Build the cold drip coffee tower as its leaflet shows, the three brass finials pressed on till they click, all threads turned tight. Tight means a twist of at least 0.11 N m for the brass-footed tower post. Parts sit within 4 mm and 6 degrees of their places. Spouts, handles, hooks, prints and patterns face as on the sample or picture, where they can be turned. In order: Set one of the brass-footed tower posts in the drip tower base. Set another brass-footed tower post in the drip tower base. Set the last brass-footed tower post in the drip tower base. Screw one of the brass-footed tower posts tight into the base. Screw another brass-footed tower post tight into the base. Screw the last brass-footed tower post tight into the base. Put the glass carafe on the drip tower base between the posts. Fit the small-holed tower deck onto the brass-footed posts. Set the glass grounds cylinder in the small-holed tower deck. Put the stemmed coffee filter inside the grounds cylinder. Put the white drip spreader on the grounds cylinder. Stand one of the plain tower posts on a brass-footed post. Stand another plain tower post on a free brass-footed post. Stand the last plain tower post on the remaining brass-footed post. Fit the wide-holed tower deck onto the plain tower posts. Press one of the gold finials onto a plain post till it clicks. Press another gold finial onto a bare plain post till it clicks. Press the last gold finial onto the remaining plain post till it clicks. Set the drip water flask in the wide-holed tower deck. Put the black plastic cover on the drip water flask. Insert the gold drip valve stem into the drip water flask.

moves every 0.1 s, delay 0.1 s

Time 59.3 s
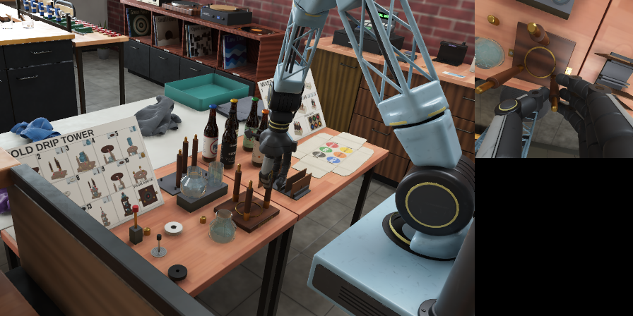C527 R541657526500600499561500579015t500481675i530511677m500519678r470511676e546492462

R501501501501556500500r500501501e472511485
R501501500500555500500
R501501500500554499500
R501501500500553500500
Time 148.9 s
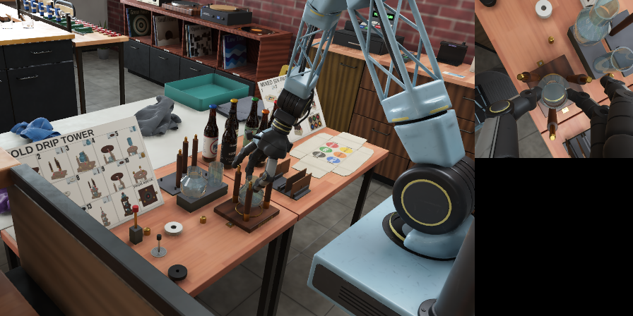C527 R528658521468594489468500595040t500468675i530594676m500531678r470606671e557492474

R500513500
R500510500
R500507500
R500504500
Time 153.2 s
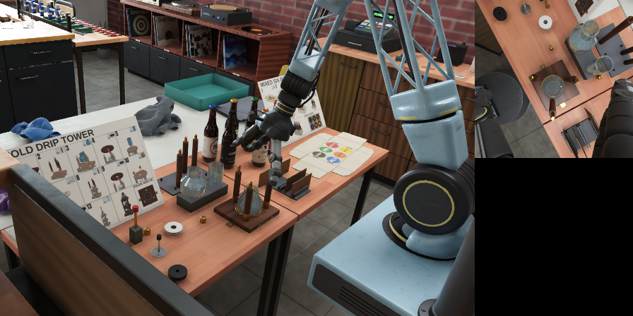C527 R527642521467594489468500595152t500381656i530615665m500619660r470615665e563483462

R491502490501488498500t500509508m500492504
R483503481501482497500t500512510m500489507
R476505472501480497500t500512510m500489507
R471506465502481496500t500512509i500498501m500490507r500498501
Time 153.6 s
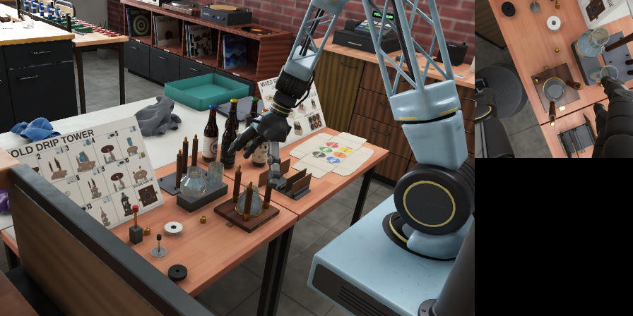C527 R522643514473595484448500586152t500391665i530593677m500608667r470593677e560483460

R468507460502481496500t500513509m500490507
R466507458502481497500t500508505m500490507
R466507458503480498500t500508504m500489506e482502480
R466507458503480498500t500505503m500494503
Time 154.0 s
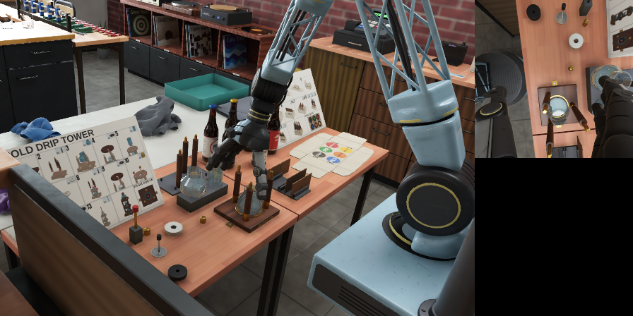C527 R511646499481596481429500571152t500401673i530592677m500598674r470592677e554484452

R466507458503481498500t500502501i500499500m500499500r500499500
R466507459503481498500t500508504i500495502m500497501r500495502
R466507458503481498500t500502501i500501500m500499501r500501500
R466507457503481498500i500501499m500498501r500501499
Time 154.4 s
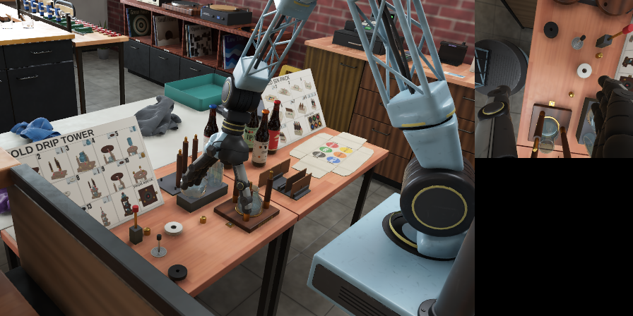C527 R498649482490598482412500548152t500407676i530590678m500593676r470590678e546485444

R466507457503480498500i500502499m500499501r500502499
R466506458503480499500e480507476
R466507457503481499500e480508475
R466507457503481500500e481508475
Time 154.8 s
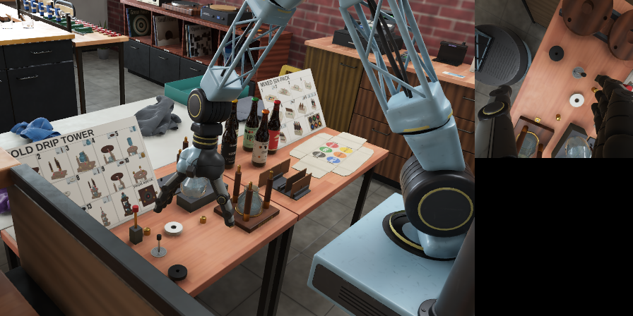C527 R484652464497599485402500521152t500406675i530592677m500592677r470592677e538488434

R467507458504481500500
R467507458504481500500
R467508457504481500500
R467509458503480501500
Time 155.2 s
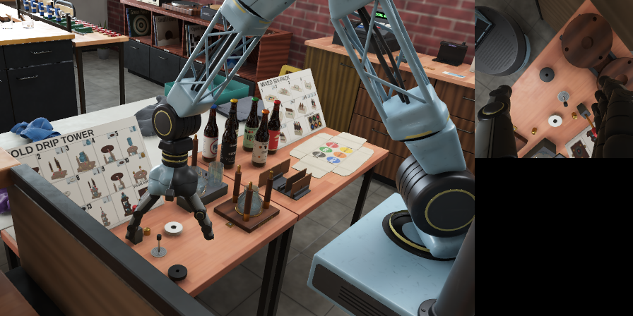C527 R471655446501599490400501494152t500406675i530592677m500592677r470592677e531493423

R467509458503480502500
R469511460504481502500
R471512462504481502500e483515474
R476513469503481502500
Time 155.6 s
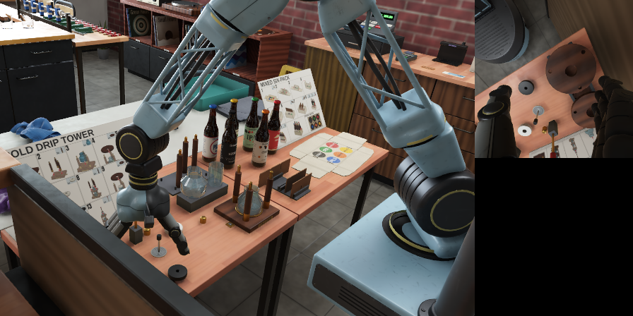C527 R457660427502600496407500463152t500406675i530592677m500592677r470592677e524498413

R483513479503481502500
R491510489503485502500
R497505495
R500501499500498501500
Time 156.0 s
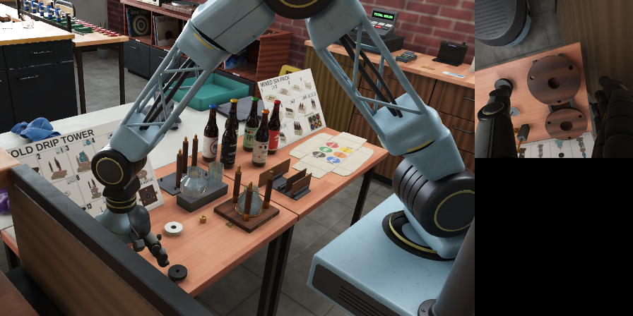C527 R452664421500600500417500445152t500406675i530592677m500592677r470592677e521502409

R501500501
hold
R500503500
R500509502
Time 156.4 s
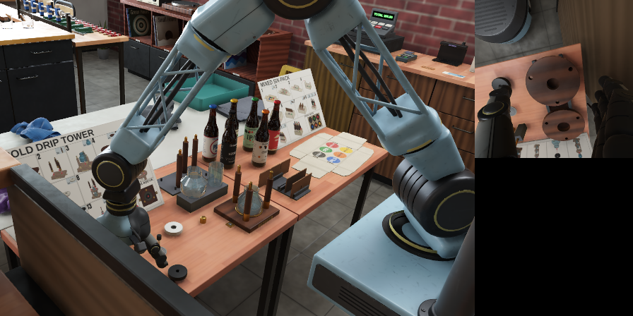C527 R452664420500600500417500444152t500406675i530592677m500592677r470592677e520502410

R500516503
R500520503
R500523503
R499524503
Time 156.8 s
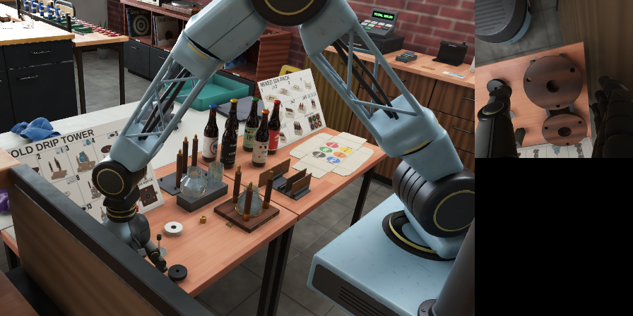C527 R452672422500600500417500445152t500406675i530592677m500592677r470592677e516507411

R500522502
R500518500500500500500
R500512500
R500506500
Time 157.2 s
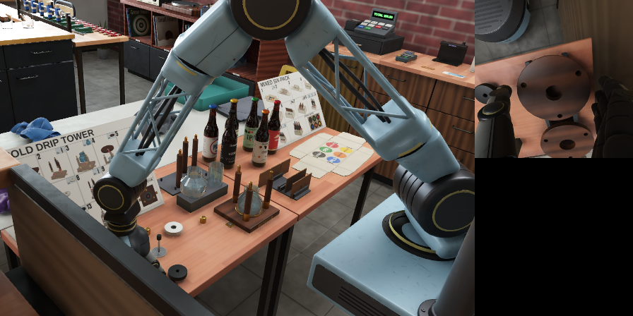C527 R452679422500600499417500445152t500406675i530592677m500592677r470592677e511512412

hold
hold
Rt500504501i500497501m500497501r500497501
Rt500506501i500496501m500496501r500496501
Rt500504500i500496501m500496501r500496501
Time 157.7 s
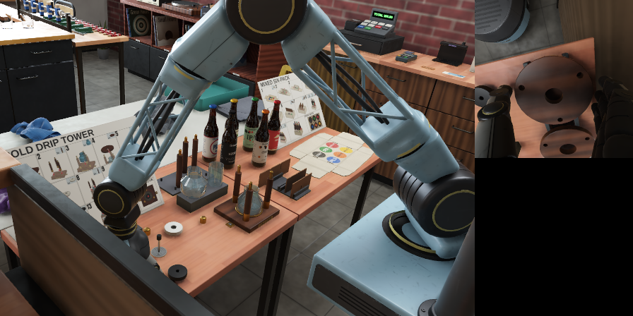C527 R452680422500600500417500445152t500410676i530590678m500589678r470590678e511512412

Rt500504499i500495500m500495500r500495500
Rt500503500i500495500m500496500r500495500
Rt500504500i500496500m500496500r500496500
Rt500503500i500496500m500496500r500496500
Rt500503500i500496500m500496500r500496500
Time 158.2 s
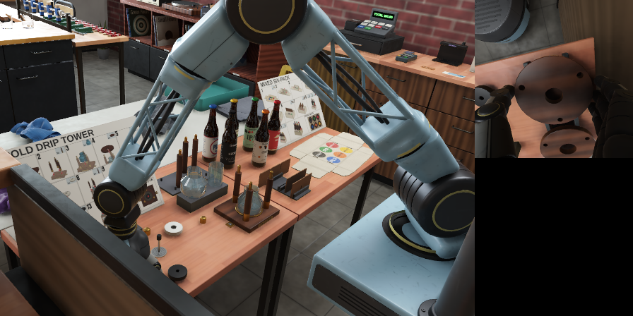C527 R452680422500600500417500445143t500416676i530581679m500582678r470581678e511512412

Rt500502500i500496500m500496500r500496500
Rt500498500i500496500m500501500r500496500
Ri500496500r500496500
Ri500496500r500496500
Ri500497500r500496500
Ri500497500r500496500
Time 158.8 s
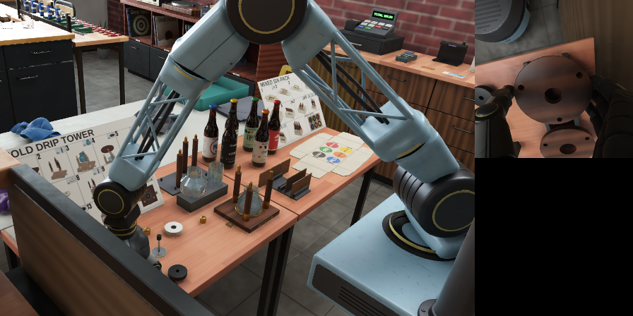C527 R452680422500600500417500445146t500414676i530574679m500583678r470574679e511512412

Ri500497500
Ri500496500r500502500
Rt500502500i500501500r500501500
Rt500515503i500496501m500494502r500494501
Rt500528504i500489501m500487503r500487501
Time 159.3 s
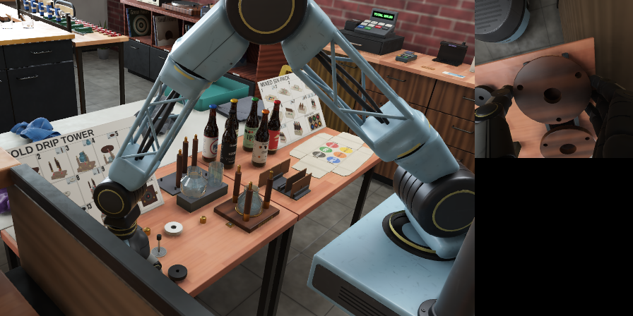C527 R452680422500600500417500445145t500414676i530573678m500583678r470574679e511512412

Rt500536504i500481502m500482504r500481502
R500498500i500480502r500480502
R500494500t500533503i500479502m500482503r500479502
R500488500
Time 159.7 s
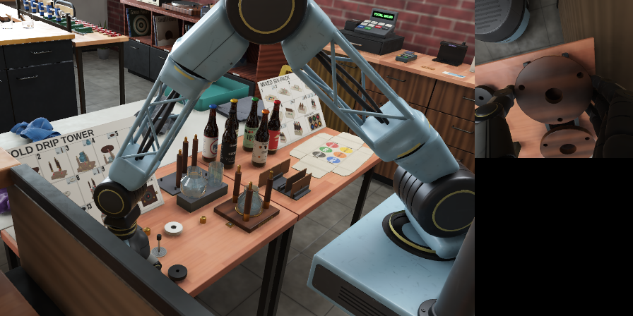C527 R452680422500600499417500445138t500419677i530573678m500580679r470574678e511511412

R500482500t500533503
R501483500
R501491500
hold
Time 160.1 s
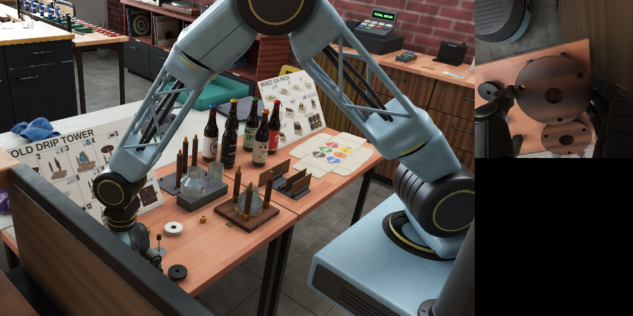C527 R452674422500600500417500445138t500419676i530573678m500580679r470574678e515508412

hold
hold
R504494505
R508487511
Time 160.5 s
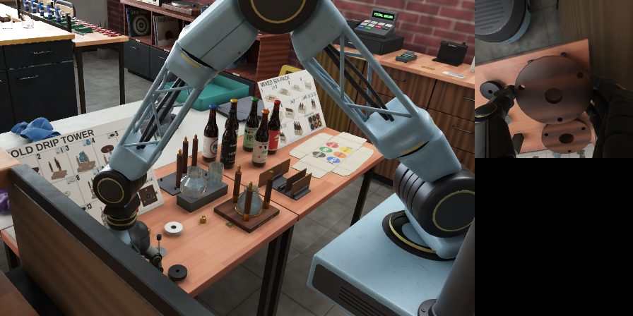C527 R452674422500600500417500445138t500419676i530573678m500580679r470574678e515507412

R517481521e515483508
R524479529e520480513
R529476536
R531474540
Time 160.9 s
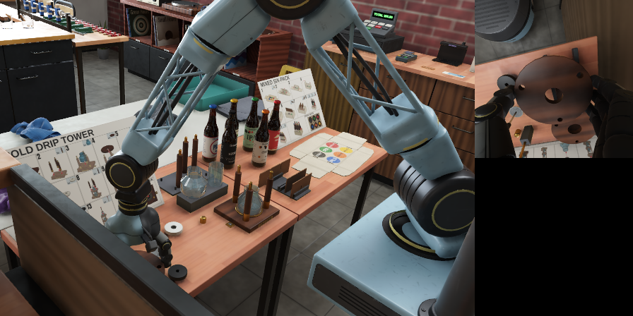C527 R461665433500600499417500445138t500419676i530573678m500580679r470574678e523499418

R532473541
R532474540
R532475540
R533475540
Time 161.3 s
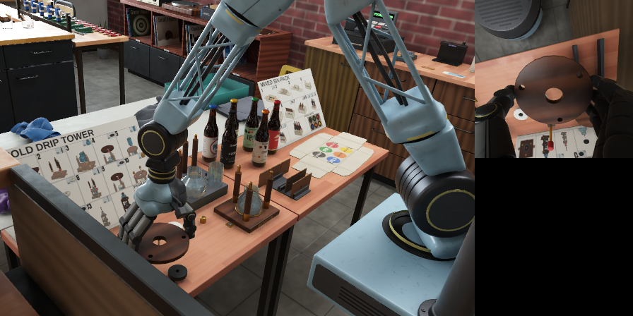C527 R472656448499600499417499445138t500419676i530573678m500580679r470574678e535490428

R533475540e528483512
R533475540
R533477540
R533479542
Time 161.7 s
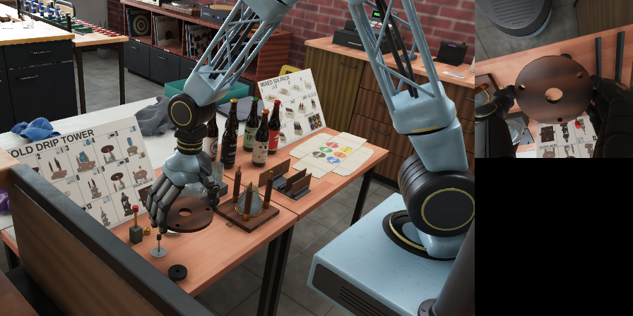C527 R486644467499600499417499445138t500419676i530573678m500580679r470574678e548483434

R534481543
R534483542
R534485543501500499500
R535488544
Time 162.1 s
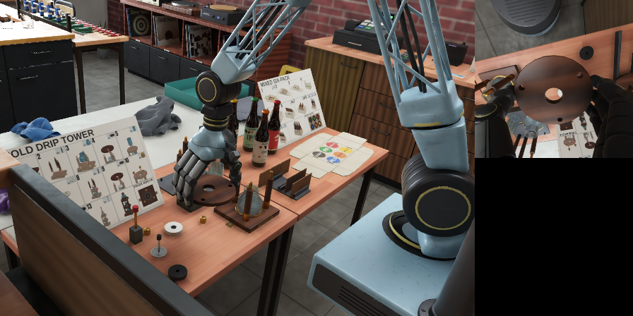C527 R498638483500600499417499445138t500419676i530573678m500580679r470574678e558479440

R536491544
R536494544e510500513
R535498545
R535501544
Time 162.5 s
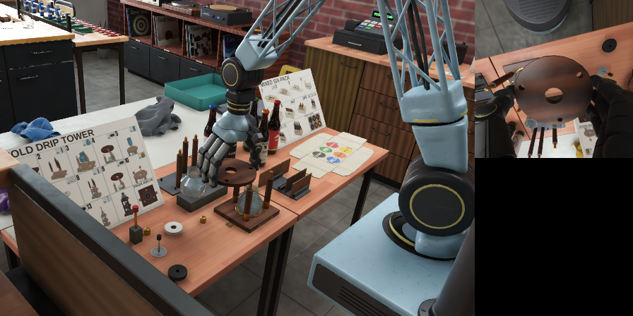C527 R512635502500600499417499444138t500419676i530573678m500580679r470574678e563478447

R534504542
R531506537
R522510527
R513512517
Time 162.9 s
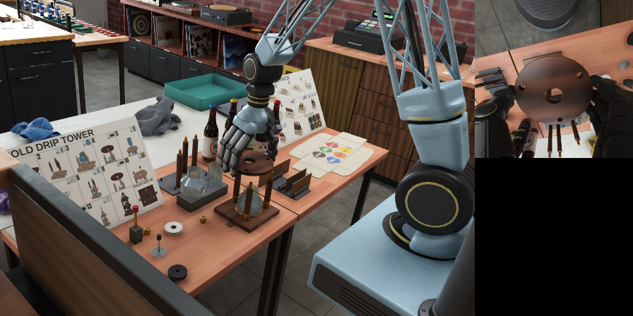C527 R525637518500600499417499445138t500419676i530573678m500580679r470574678e564480456

R506509508
R502503502
hold
hold
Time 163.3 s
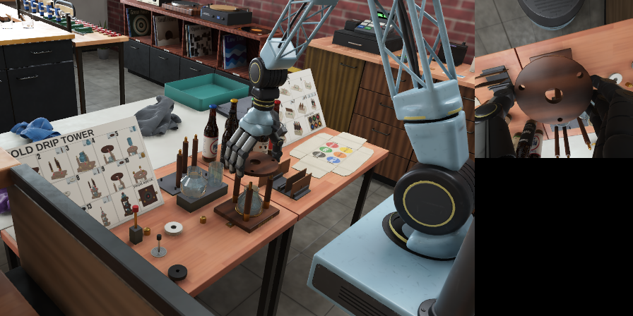C527 R527640521500600499417500445138t500419676i530573678m500580679r470574678e564481458

R499504500
R499509499
R500512499
R500512499
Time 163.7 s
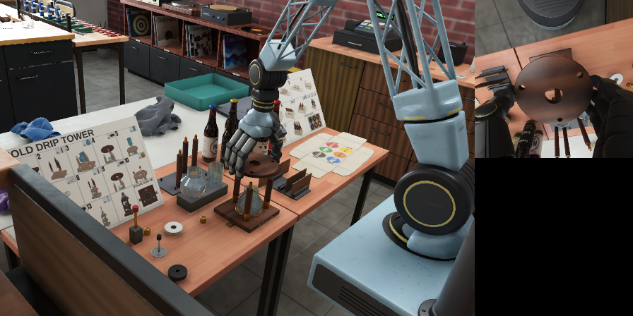C527 R527643521500600499417500445138t500419676i530573678m500580679r470574678e562482459

R500510500
R500507500
R500506499
R500505499
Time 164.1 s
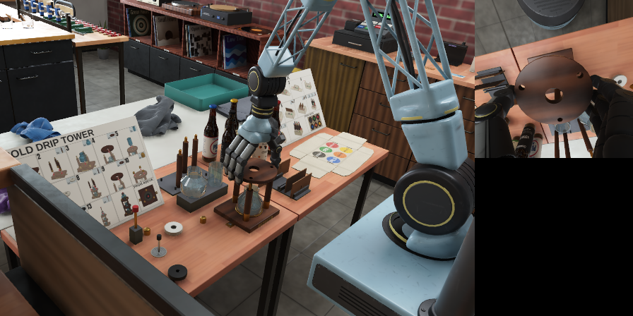C527 R527646521500600500417500445138t500419676i530573678m500580679r470574678e560484461

R500504500
Ri500479502m500484503r500479502
hold
hold
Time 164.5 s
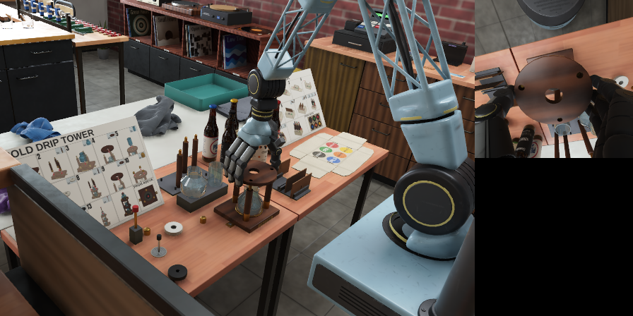C527 R527648521500600499417500445138t500418676i530573678m500579679r470573678e560485462

R500502500
R500505500
R500508500
R500509500
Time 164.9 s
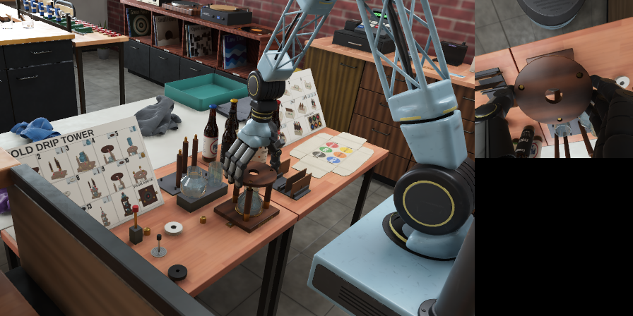C527 R527650521500600499417500445138t500418676i530573678m500579679r470573678e559485463

R500508500
R500506500t500525504i500484502m500488502r500484502
R500504500t500508502i500495501m500496501r500495501
Rt500499500i500501500m500501500r500501500
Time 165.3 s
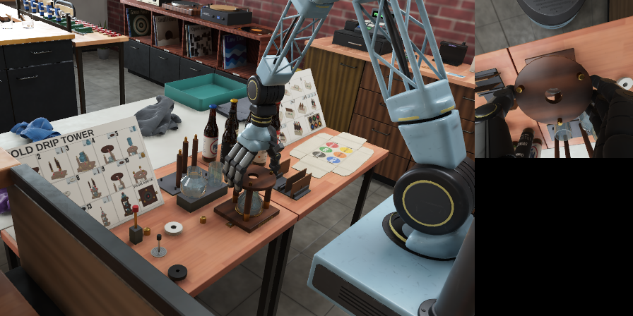C527 R527652521500600500417500445139t500418676i530573678m500580679r470573678e558487465

R500501500
Ri500501500m500501500r500501500
Rt500500501i500501500r500501500
Rt500498500i500503500m500503500r500503500
Rt500495500i500508500m500508500r500508500
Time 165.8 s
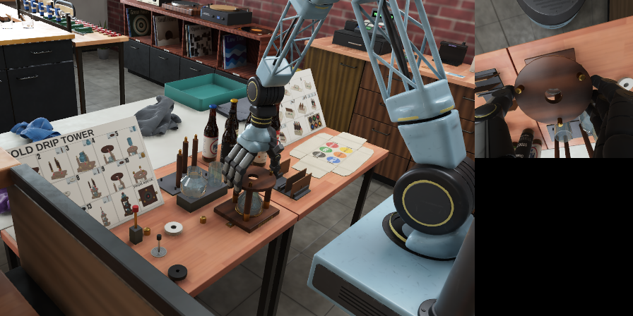C527 R527653521500600500417500445143t500415676i530575678m500582679r470576678e558487465

Rt500493500i500510501m500511498r500513500
Ri500509500r500509500
Ri500506500m500503499r500505500
R500499499m500499500
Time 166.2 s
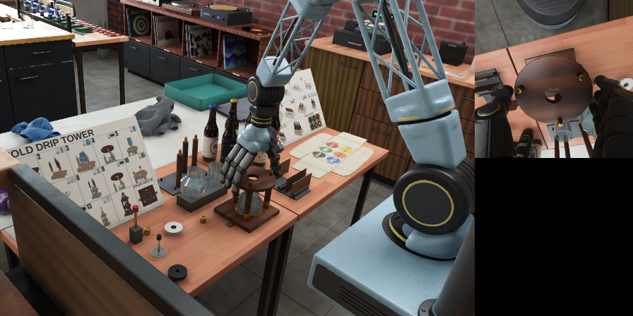C527 R527653521500600500417500445152t500408676i530587679m500592677r470588678e558487465

R500493499t500501500m500498501
R500486500m500498501
R500481500m500498501
R500482500m500498500
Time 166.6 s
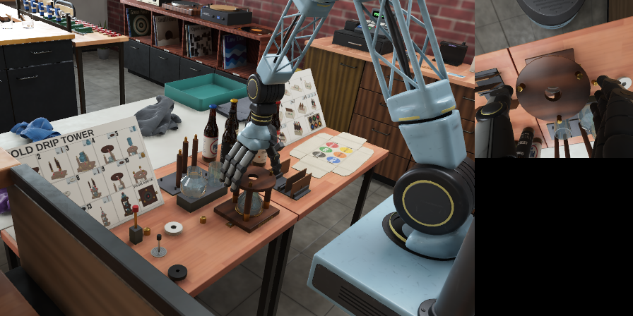C527 R527648521500600500417500445152t500409676i530589678m500590678r470589678e560485462

R500489500e501496490
Re497499495
hold
hold
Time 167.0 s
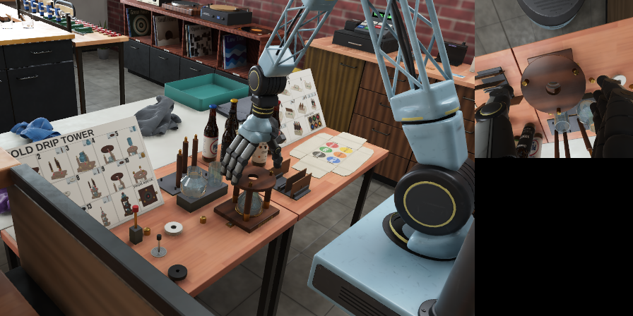C527 R527645521500600500417500445152t500409676i530589678m500589678r470589678e560484460

hold
hold
Ri500502499r500502499
Rt500499500i500511495m500501500r500512495
Ri500517492r500521490
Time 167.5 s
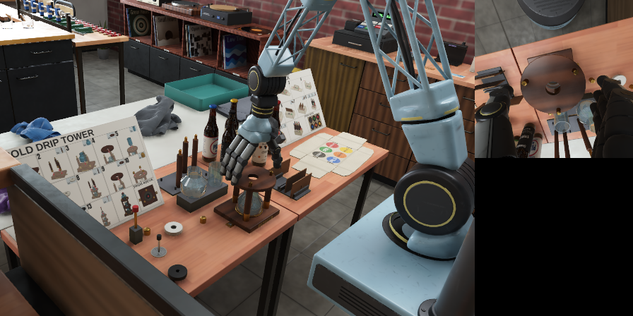C527 R527645521500600500417500445152t500409676i530590678m500589678r470590678e560484460

Rt500499500i500523488m500501500r500529483
Rt500499500i500522486r500521486
Ri500517488r500515489
Ri500512491
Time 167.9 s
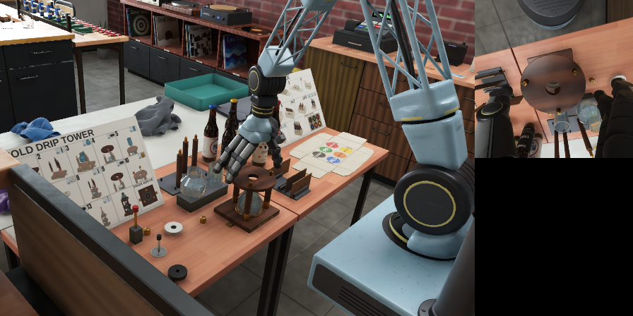C527 R527645521500600500417500445152t500407676i530616664m500590678r470619662e560484460

Rr500504496
hold
R500497501500504499500t500504500m500496500r500501499
R499493502500511499500t500507500m500492500
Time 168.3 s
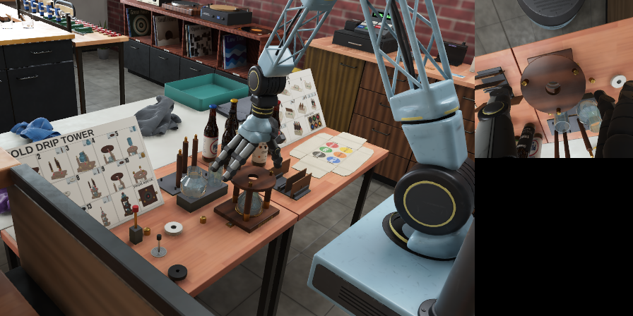C527 R527645521500600500417500445152t500407676i530624658m500590678r470624657e560484460

R496490504500516500500t500510500m500490500
R492489507500518500500t500510500m500490500
R489490511500519500500t500510500m500490500
R485492514500518500500t500508500m500490500
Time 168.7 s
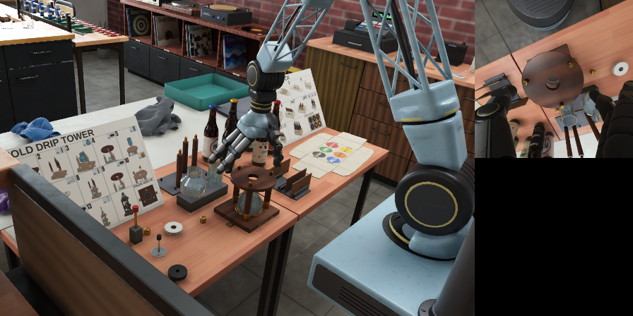C527 R525641523501600499406501465135t500419676i530624658m500577678r470625657e558483457

R482493518500518500500t500507500m500489500
R479494522500518500500t500506499m500489500
R477496523500518500500t500506499m500489500
R477498523500518500500t500507499m500489500
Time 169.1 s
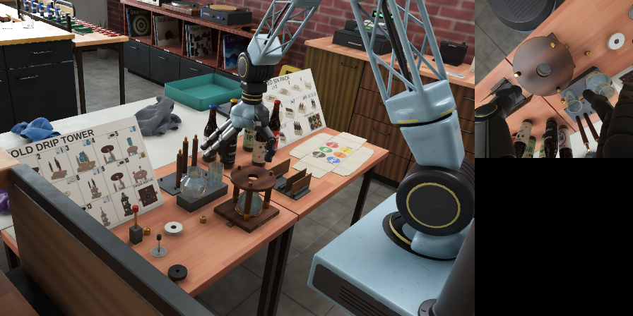C527 R515638532501600499400501494111t500428676i530624658m500562678r470625657e551487459

R476499524500518500500t500508500m500489500
R476501524500518500500t500509500m500488500
R478504522501518500500t500509500m500490500
R480507520501518501500t500509500m500495500e478518507
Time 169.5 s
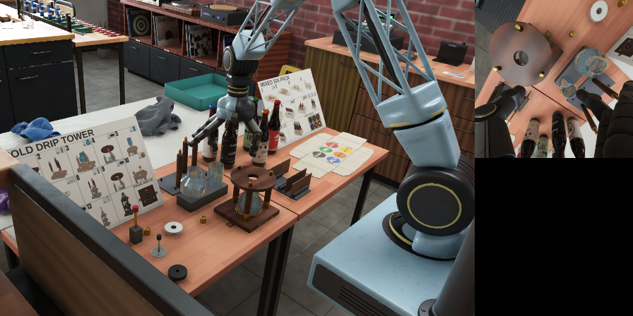C527 R505639541501600499402502521088t500437676i530624658m500549678r470625657e542494463

R482510517501517501500t500509500m500497500
R486513515500517500500t500510500m500498500
R490515511500518500500t500509500
R493517508500518501500t500501500m500494500
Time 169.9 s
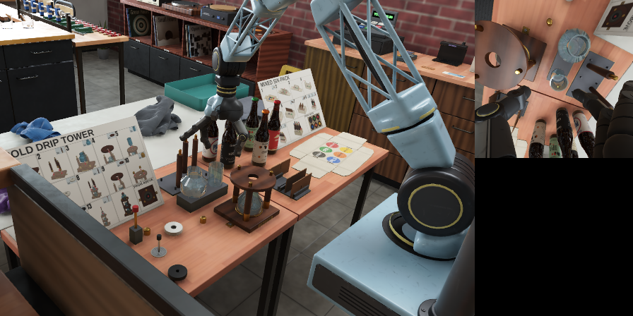C527 R499644547501600499411502545075t500448676i530624658m500546678r470625657e534502465

R495516504501518501500t500510499i500498502m500480497r500495504
R498514502501518500500t500502500i500501499m500501500r500501500
R499509500500514500500t500503500r500501499
R500504500500507500500
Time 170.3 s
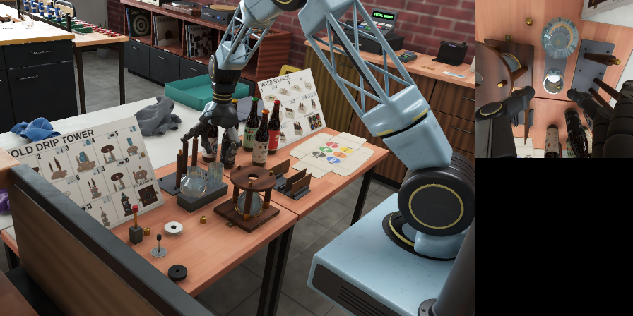C527 R497649548501600499424501565066t500452676i530623659m500541678r470624658e529506466

Ri500502498
hold
hold
R500506500i500503497
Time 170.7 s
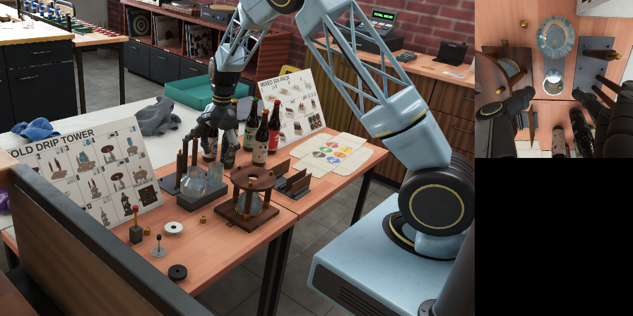C527 R498650548501600499426501567070t500452676i530623659m500545678r470624657e529506466

R500514500
R500521500500499501500
R500522500t500502500i500502498m500498500e493510506
R501521500t500505500m500495500e492511505
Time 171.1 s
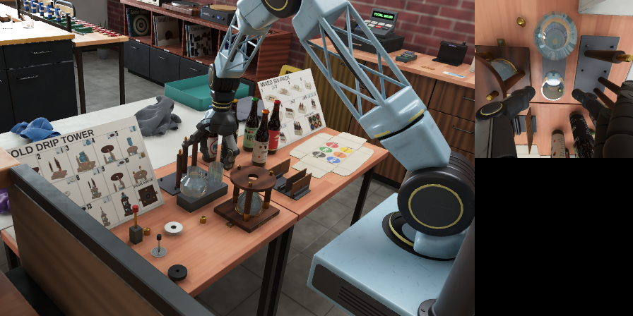C527 R498657549500600499425501566070t500452676i530622659m500545678r470624657e527510469

R499518499501500500500e494509505
R500510500t500505500m500495500
Rt500505500m500495500
Rt500505500m500495500
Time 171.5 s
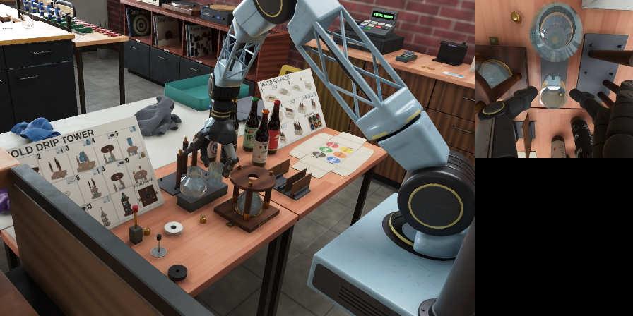C527 R498662548500600500425500566057t500458676i530622660m500539678r470624657e526512470

Rt500505500m500495500
Rt500505500m500495500
Rt500505500m500495500
Rt500505500m500495500
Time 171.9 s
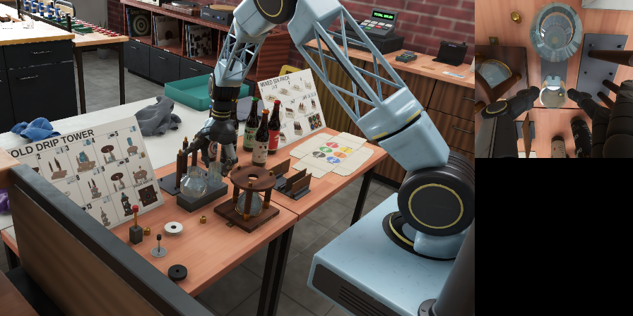C527 R498662548500600500425500566049t500463676i530622660m500535679r470624657e526512470

Rt500506498i500502498m500489497r500498502
Rt500513496i500498501m500478493r500494505
Rt500519494i500494505m500470489r500493506
Ri500493506m500471490r500492506
R500499500t500520495i500494504m500470490r500492506
